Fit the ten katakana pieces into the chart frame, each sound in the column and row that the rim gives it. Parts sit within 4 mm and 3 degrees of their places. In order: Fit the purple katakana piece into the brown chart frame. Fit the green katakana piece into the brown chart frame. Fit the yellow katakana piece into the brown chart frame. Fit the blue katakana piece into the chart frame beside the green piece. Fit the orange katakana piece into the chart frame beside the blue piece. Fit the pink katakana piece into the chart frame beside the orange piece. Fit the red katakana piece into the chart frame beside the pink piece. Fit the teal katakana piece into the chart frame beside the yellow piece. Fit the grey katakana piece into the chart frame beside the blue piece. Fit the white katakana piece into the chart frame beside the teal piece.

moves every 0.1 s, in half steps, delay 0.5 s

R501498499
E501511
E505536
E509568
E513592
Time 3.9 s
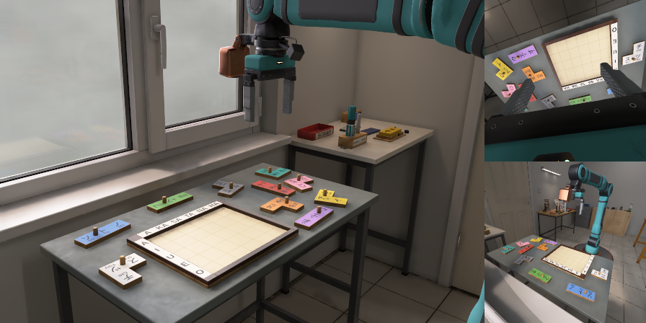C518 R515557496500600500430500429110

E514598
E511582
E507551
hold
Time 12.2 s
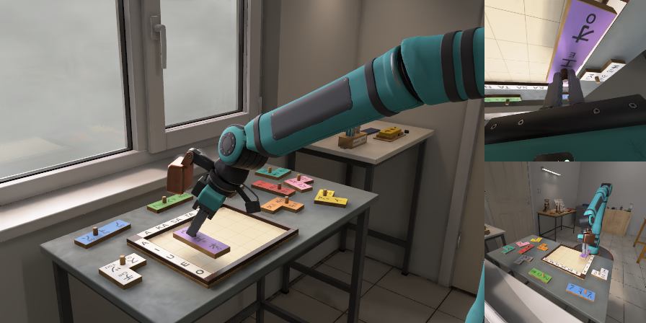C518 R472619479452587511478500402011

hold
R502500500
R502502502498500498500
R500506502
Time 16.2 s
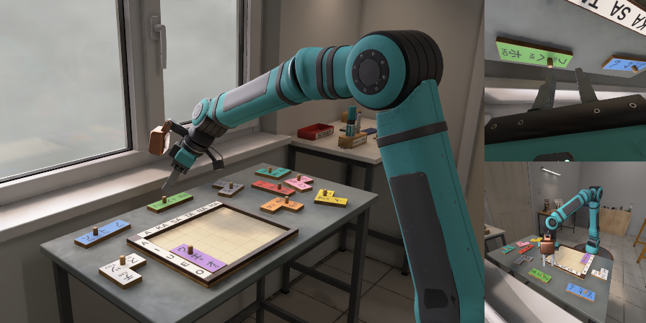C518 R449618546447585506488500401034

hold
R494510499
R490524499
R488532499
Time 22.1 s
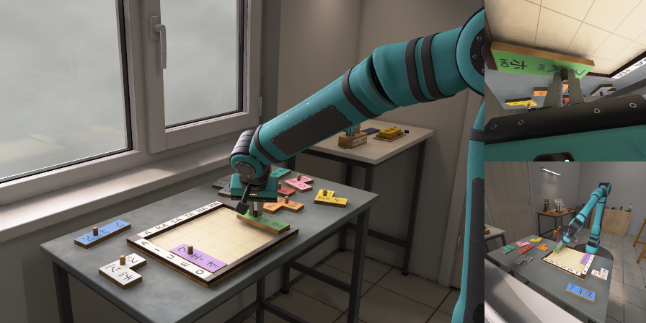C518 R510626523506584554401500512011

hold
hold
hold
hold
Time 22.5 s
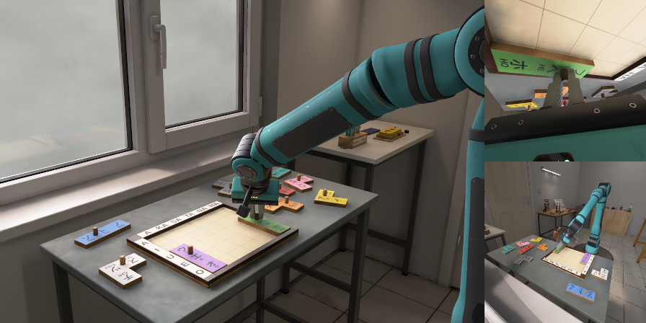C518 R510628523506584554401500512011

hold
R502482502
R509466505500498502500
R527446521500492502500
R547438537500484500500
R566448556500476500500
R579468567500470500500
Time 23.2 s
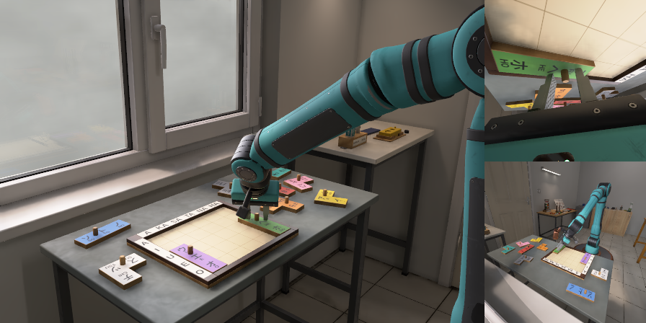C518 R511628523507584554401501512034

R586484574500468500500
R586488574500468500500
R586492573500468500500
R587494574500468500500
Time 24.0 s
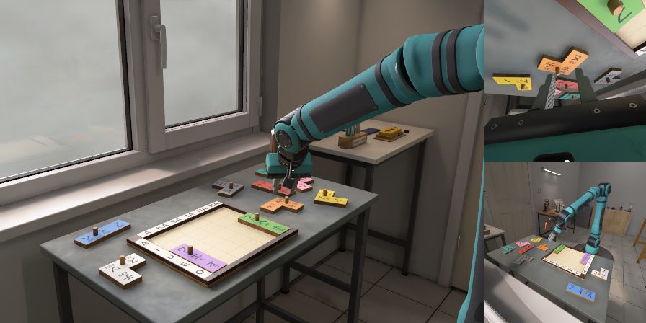C518 R530616540493585553401500487034

R570520560500474500500
R555524547501478498500
R536522530501484498500
R521520516
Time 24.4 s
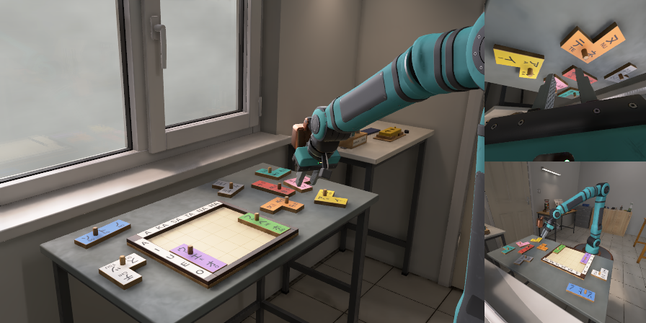C518 R546616555482585550406500466034

R509510505
hold
hold
hold
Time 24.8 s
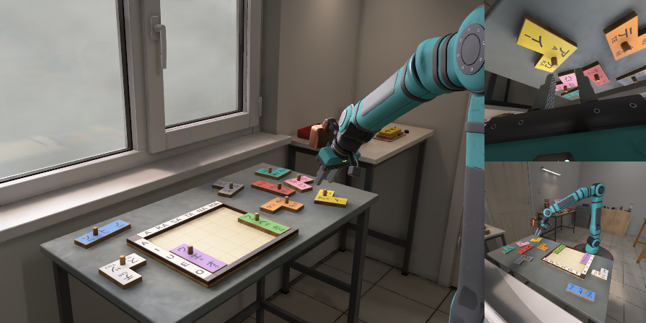C518 R560620567473585545413499450034

R497510501
R494524506
R493532507
R493528507
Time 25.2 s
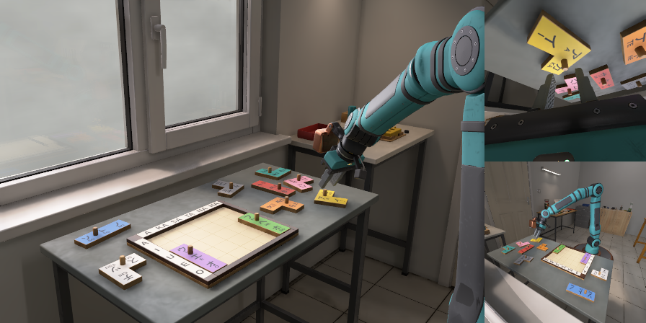C518 R563623569472585544415500447034

R493516503
R497508501
hold
hold
hold
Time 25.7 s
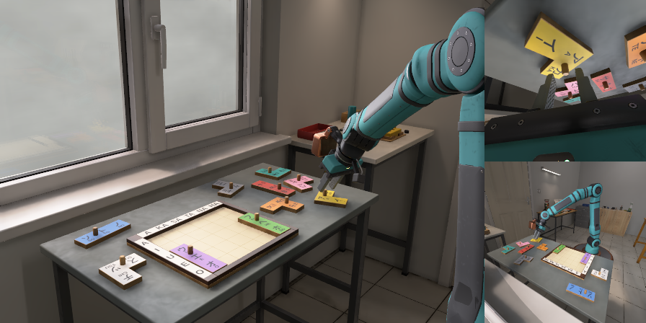C518 R562626570472585544415500447034

R499496497500498500466
hold
hold
hold
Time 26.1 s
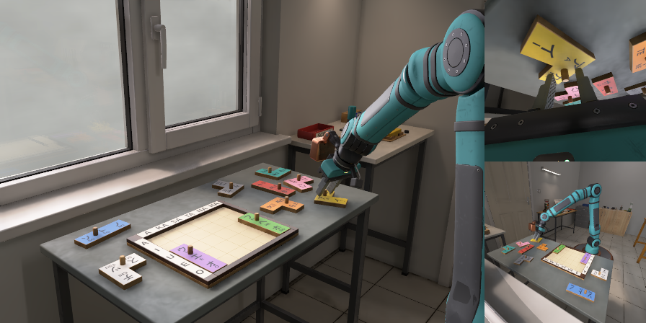C518 R561630571472585544415500447034

hold
hold
R498490499
R499476497
R493452493500502500500
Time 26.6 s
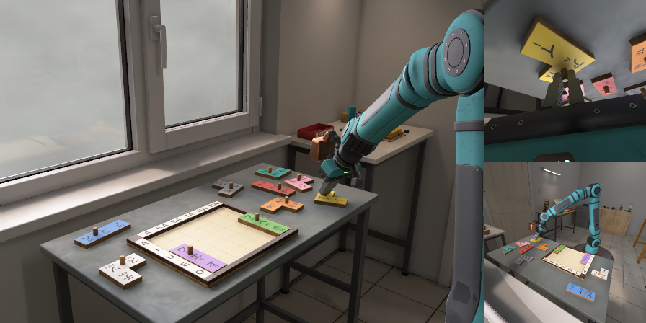C518 R561630571472585544416500446011

R479426484
R455420469500504500500
R428436453502508501500
R407460438502510501500
R396476432500510500500
R394482431500510500500
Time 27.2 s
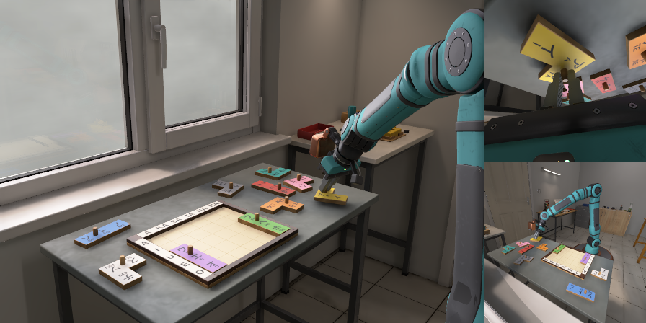C518 R561626571472585544415500447011

R394488431500510500500
R395488429500510500500
R394488429499510502500
R394492429499510502500
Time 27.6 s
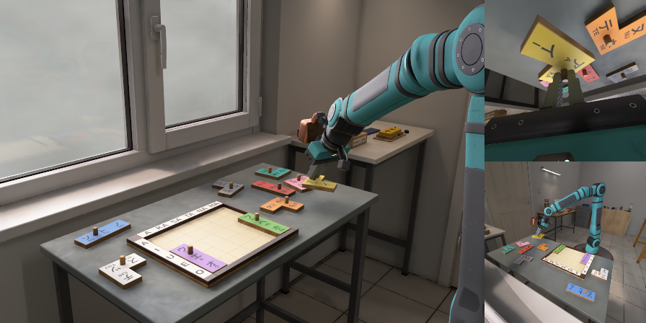C518 R549615563474585546413500451011

R394496429499510502500
R393496429500510500500
R395496430500510500500
R394500430499510502500
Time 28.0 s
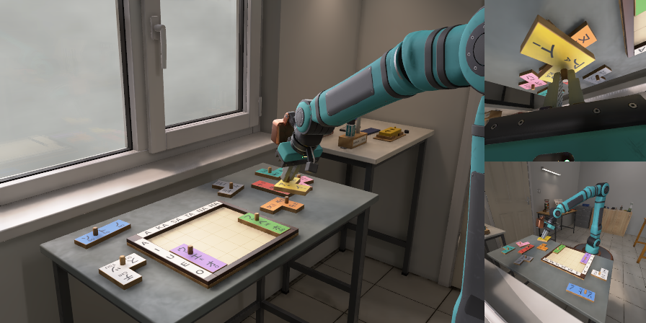C518 R531612552477585547410501456011

R394502430499510502500
R395504431499510502500
R395506431500510500500
R394508431500510500500
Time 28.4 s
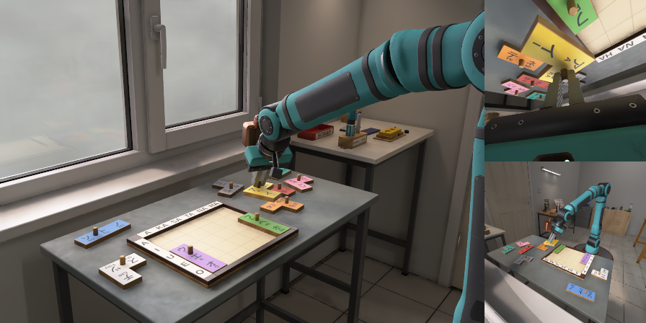C518 R509611537481585549407501463011

R393508431499510502500
R398512434499510502500
R405514438499508502500
R420524446500506500500
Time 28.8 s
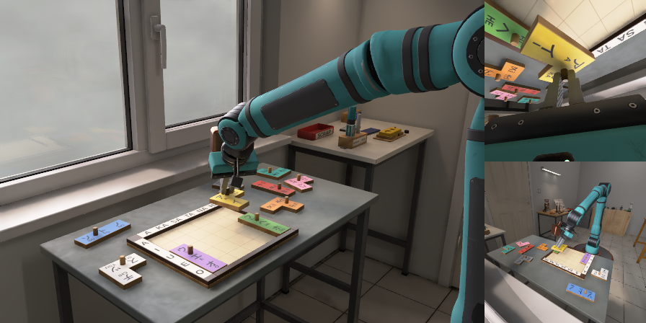C518 R488612524484585550405500470011

R441536460500506500500
R464540476
R482534488
R495520495
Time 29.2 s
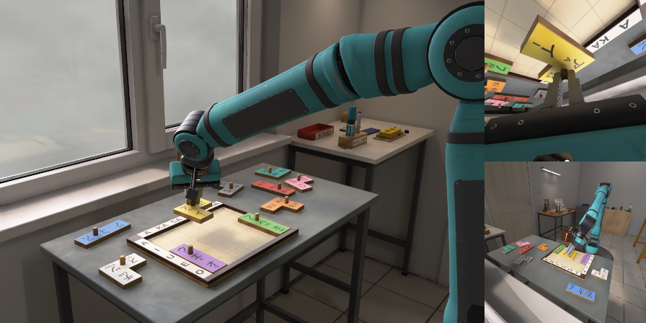C518 R468614511488585551403500477011

R500508498
hold
hold
hold
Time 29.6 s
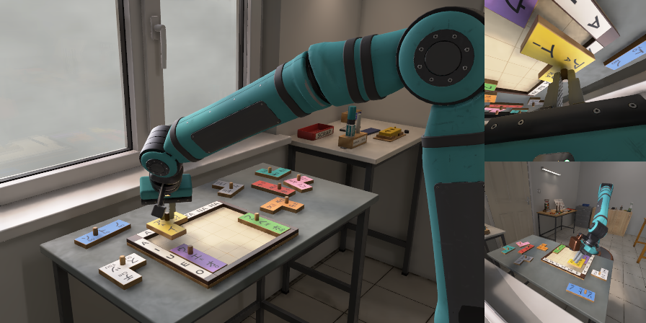C518 R455621503490585552402501481011

hold
hold
R504498501
hold
hold
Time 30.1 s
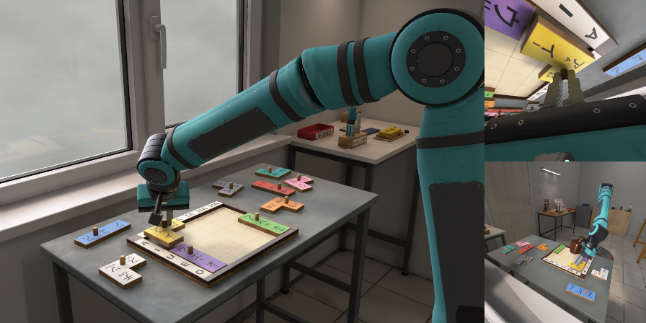C518 R454624502490585552402500481011

R502496500
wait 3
R502498498
R502500498
R502502498
R502506500
R502508500
R500508500
R498508498
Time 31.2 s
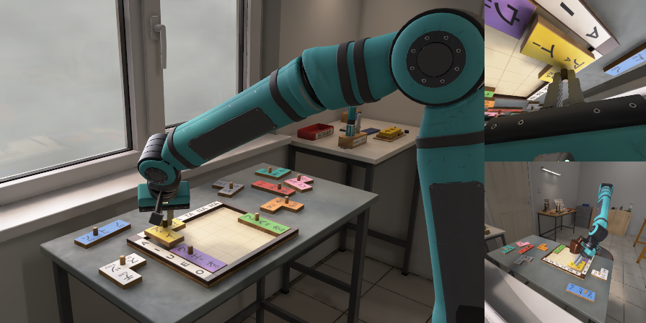C518 R455624503490585552402500481011

R498508498
R498508498
hold
R500502500
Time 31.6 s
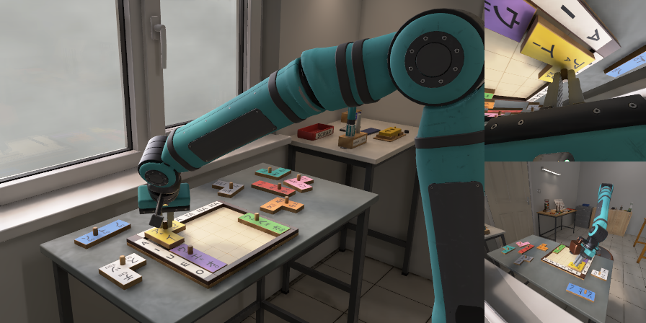C518 R455625503490585552402500481011

R500502500500500500523
hold
hold
hold
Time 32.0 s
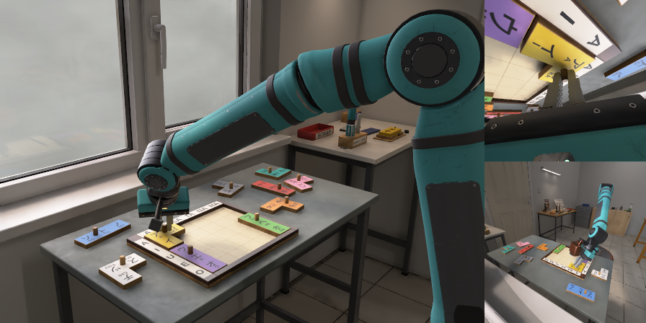C518 R454627502490585552402500481011

hold
hold
R500482500
R494464499500498500500
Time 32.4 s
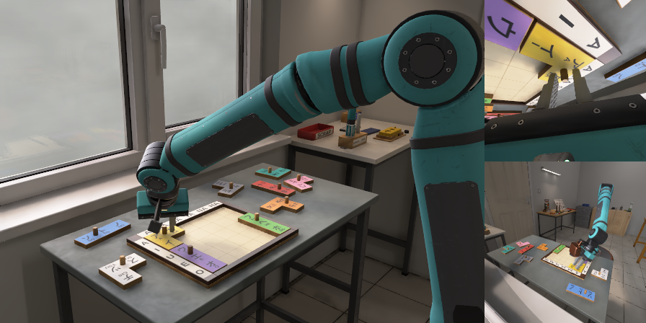C518 R454628502490585552402501481033

R474442497500492500500
R449432498500484500500
R415446498500474502500
R387470497500466502500
R374494496500464500500
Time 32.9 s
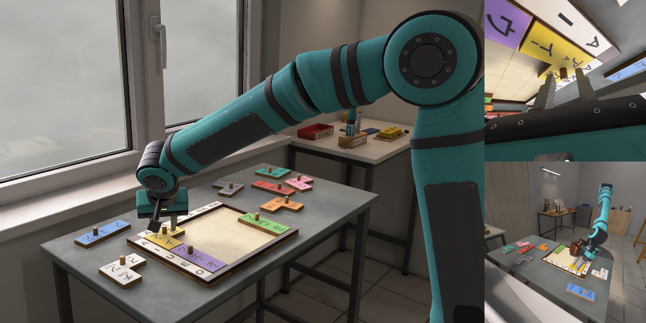C518 R454626503490585552402501481034

R374506497502464501500
R391520496501468503500
R412530496501474503500
R445532499499482502500
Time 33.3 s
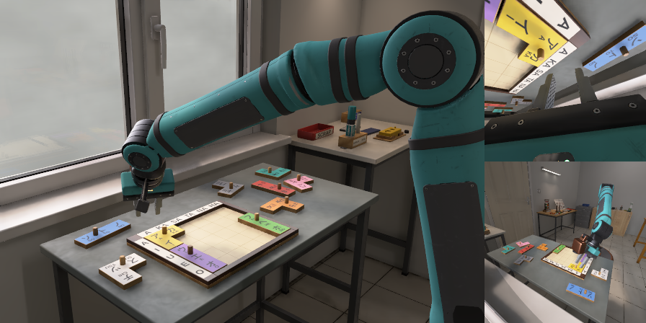C518 R442616502484585550405500469034

R471526498
R491514499
hold
hold
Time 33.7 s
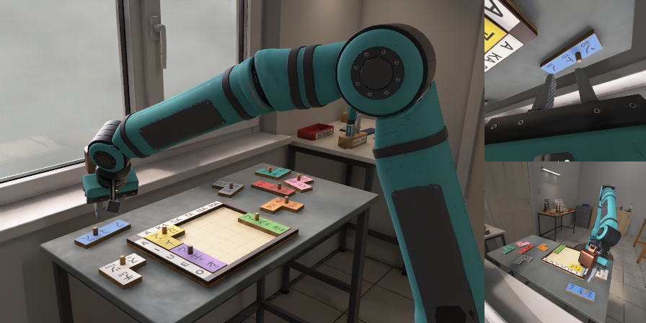C518 R419618501473585546414501449034

hold
R499510504
R496524509
R495532511
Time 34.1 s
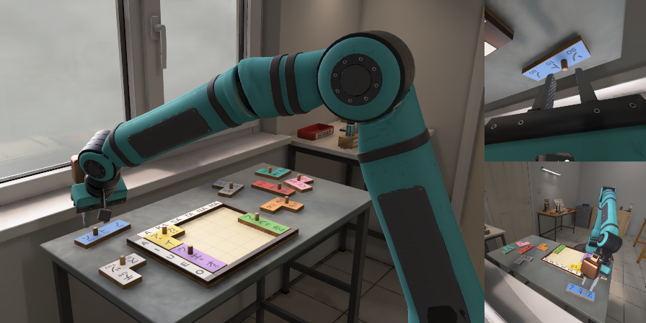C518 R413623501471585544417500444034

R496528509
R498516506
R501506503
hold
hold
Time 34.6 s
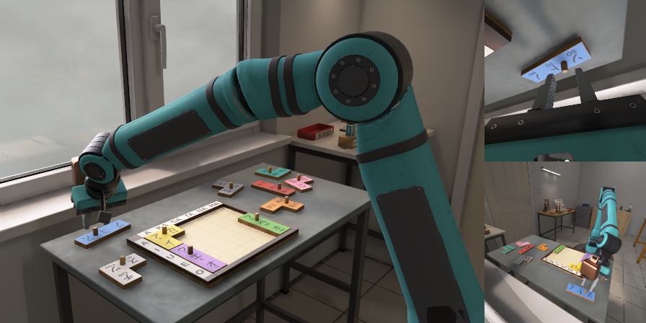C518 R413625502470585544417500444034

R502496501502498501466
hold
R502498501500500500500
hold
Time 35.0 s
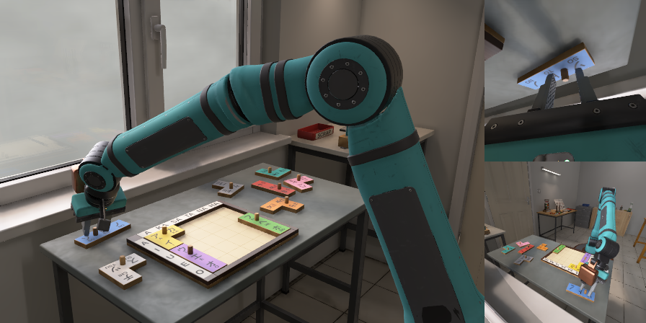C518 R412630503470585544417500444034

R503490499
R504476498
R512450496
R527424496
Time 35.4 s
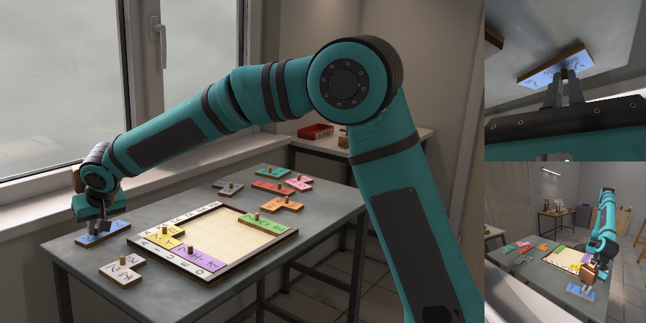C518 R412630503470585544418500443011

R556418492500502500500
R588434488500504500500
R613458483
R625474483500504500500
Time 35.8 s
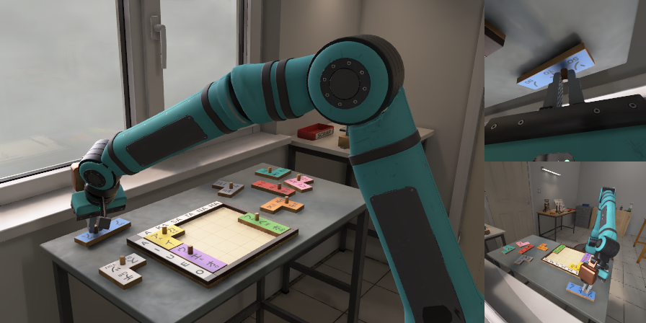C518 R412628503470585544418500443011

R628482481500504500500
R629486482500506500500
R631490482
R630496481500506500500
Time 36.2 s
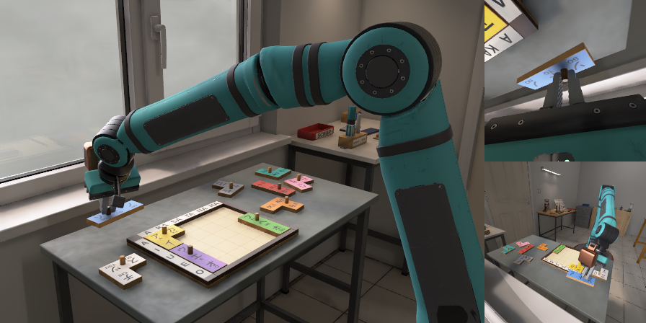C518 R424614501471585544417500445011

R629500482
R629502481499506497500
R631506481499506497500
R628510480
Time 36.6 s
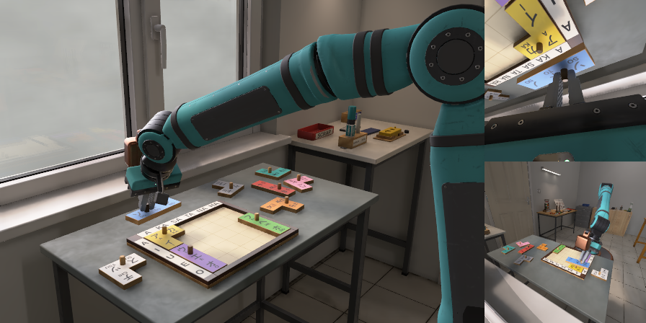C518 R448611498471584545415500447011

R624514481500504500500
R618518482500504500500
R600526485501504498500
R573538488501504498500
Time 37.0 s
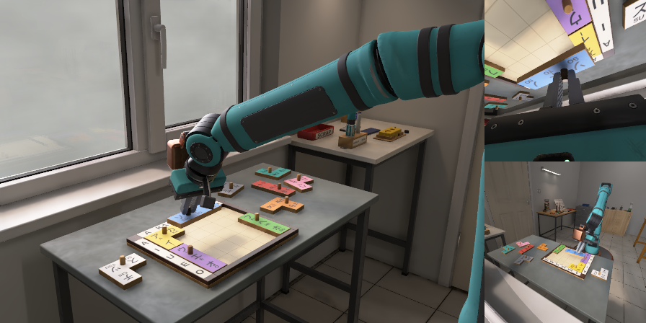C518 R472612494473585546414500450011

R545542493
R523536494
R510522498
hold
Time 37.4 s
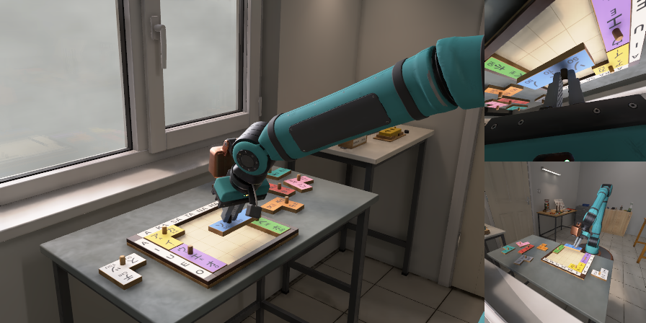C518 R493615491474585546413499452011

R501500498
hold
hold
hold
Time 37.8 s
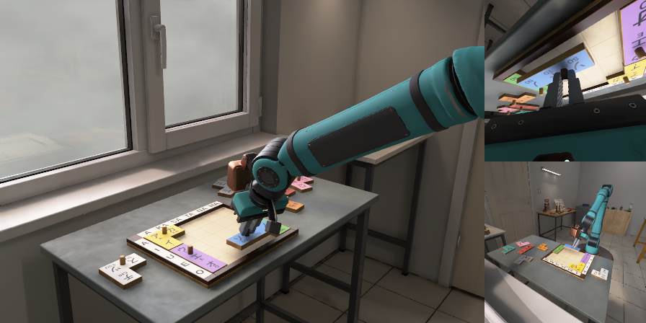C518 R503623490475585547412500453011

hold
R500498500
R500500500
R501504498
